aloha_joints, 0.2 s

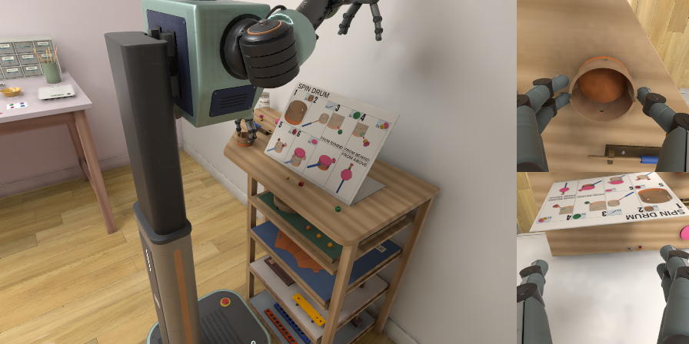R joints 108 -22 7 7 -114 -66, 623 4 1413, 0 0 -100, 0 100 0, 126, tips 0 -75 146, 12 74 147, -12 74 147. L joints -1 29 103 29 -101 -81, 413 372 945, 0 0 -100, -4 100 0, 78, tips 0 48 145, 12 -47 146, -12 -47 146. Torso joints 880. Base. Camera -299 -727 1544, 50 69 -52, 82 -57 3
[-0.015, 0.500, 1.803, 0.512, -1.759, -1.422, 0.62, 0.000, 0.048, 0.145, 0.012, -0.047, 0.146, -0.012, -0.047, 0.146, 1.888, -0.386, 0.118, 0.127, -1.982, -1.151, 1.00, 0.000, -0.075, 0.146, 0.012, 0.074, 0.147, -0.012, 0.074, 0.147, 0.880, 0.000, 0.000, 0.000]

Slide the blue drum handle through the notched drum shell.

[-0.019, 0.489, 1.788, 0.497, -1.741, -1.431, 0.62, 0.000, 0.049, 0.145, 0.012, -0.047, 0.146, -0.012, -0.047, 0.146, 1.888, -0.386, 0.118, 0.127, -1.981, -1.151, 1.00, 0.000, -0.075, 0.146, 0.012, 0.074, 0.147, -0.012, 0.074, 0.147, 0.880, 0.000, 0.000, 0.000]
